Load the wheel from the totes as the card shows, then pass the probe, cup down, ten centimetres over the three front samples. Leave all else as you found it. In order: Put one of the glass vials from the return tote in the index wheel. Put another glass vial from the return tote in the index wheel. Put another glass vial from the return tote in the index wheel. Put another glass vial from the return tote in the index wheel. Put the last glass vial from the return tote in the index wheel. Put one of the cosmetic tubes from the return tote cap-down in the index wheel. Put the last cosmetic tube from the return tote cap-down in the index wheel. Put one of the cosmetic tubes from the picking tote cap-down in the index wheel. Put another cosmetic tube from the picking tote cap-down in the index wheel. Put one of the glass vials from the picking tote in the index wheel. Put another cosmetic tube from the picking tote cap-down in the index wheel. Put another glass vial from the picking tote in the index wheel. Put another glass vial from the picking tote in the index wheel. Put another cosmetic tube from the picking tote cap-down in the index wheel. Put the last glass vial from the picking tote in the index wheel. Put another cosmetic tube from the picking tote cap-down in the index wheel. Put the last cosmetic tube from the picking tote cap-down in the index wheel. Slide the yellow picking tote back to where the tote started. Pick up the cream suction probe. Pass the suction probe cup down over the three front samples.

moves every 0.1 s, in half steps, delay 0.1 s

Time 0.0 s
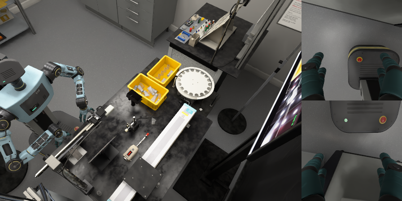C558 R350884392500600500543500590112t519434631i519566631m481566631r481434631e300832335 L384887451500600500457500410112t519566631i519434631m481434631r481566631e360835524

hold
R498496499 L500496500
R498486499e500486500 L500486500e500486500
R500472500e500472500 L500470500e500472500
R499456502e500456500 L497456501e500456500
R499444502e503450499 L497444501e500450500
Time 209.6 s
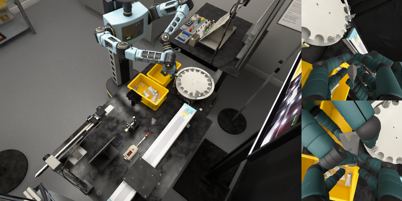C558 R546771478512595529592500461033t518475631i519524631m481523631r481477631e467729488 L552768487531557424498420439007t519512629i519490628m481483631r481518631e572707589

R480468481499502497500m500501500 L512480524495488515500
R471482477501506494500 L513484518492476529500
R459520470501508489500t500502500i500497500m500498500r500503500 L513492502485460548500
R445562463503512486500t500505499i500492498m500493499r500508498e404522436 L511500488480446566500e513526488
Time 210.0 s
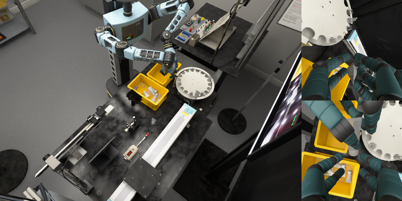C558 R544767475514595528592499460033t518475631i519524631m481524631r481476631e465728487 L554766490531558424509419442007t519512629i519490628m481483631r481518631e574707593

R433596460505514482500t500501500i500498500m500499500r500502500e386538434 L512506481475436577500e514532485
R427614459505514478500t500505499i500493498m500494499r500507498 L513506479474432583500e513534482
R432608466505514480500t500501500i500499500m500499500r500501500 L513506482471430584500e513536482
R444588474504512484500t500504499i500494499m500494499r500506499 L515506483471430584500
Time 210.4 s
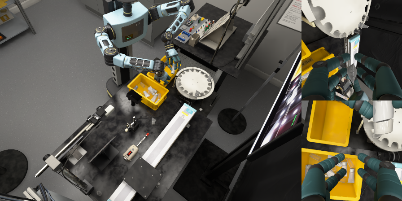C558 R534781468525593528588490453025t518478631i519519630m481520630r481481630e446733475 L557767487531561427560428465007t519512629i519490628m481483631r481518631e576712592

R463556484503508490500t500501500i500499500m500499500r500501500 L517506484472428582500
R481528493t500500501i500503501m500502501r500497501 L518506482472428582500
L515506483475430577500
L513506487477438567500
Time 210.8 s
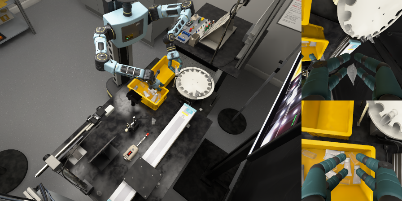C558 R527793464534590528584484448019t518481631i519516630m481517630r481484630e434739472 L560768484530565430594466509007t519512629i519490628m481483631r481518631e578719589

L509504491482450554500
L506502492486464538500e500510491
L506500492486466536500
L507502490485456544500
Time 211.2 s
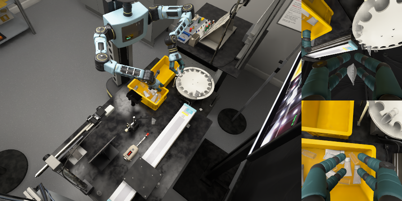C558 R527794464534590528584485448024t518480631i519520631m481520631r481480631e434739472 L562769481529568433590503542007t519512629i519490628m481483631r481518631e579723587

L511504488480442557500
L514506485477432567500
L515508483475424572500
L515506483474422574500e498522481
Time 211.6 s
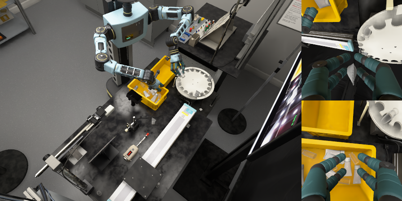C558 R526794464534590528584485448024t518480631i519520631m481520631r481480631e434739472 L564770479529570435567534566007t519512629i519490628m481483631r481518631e579726585

L513504484477426569500
L512502486480436557500
L509504491484448546500
L508502493487460534500
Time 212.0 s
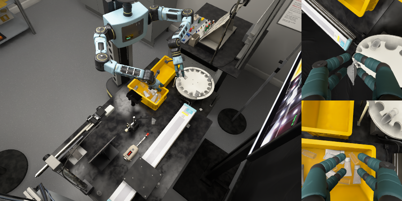C558 R527794464534590528584485448024t518480631i519520631m481520631r481480631e434739472 L566771476528573438513562578007t519512629i519490628m481483631r481518631e579730582

L507504495487460534500
L509502491486450542500
L511504488482436554500
L513506482480424562500e491518478
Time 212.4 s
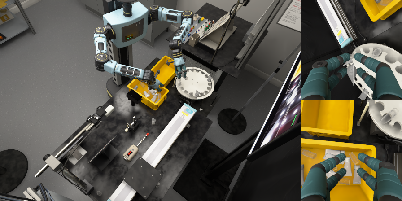C558 R527794464534590528584485448024t518480631i519520631m481520631r481480631e434739472 L568772474527575439477566571007t519512629i519490628m481483631r481518631e579732580

L513506482477416567500e489514477
L514506480476412566500
L515504483476412566500
L515506483477410564500
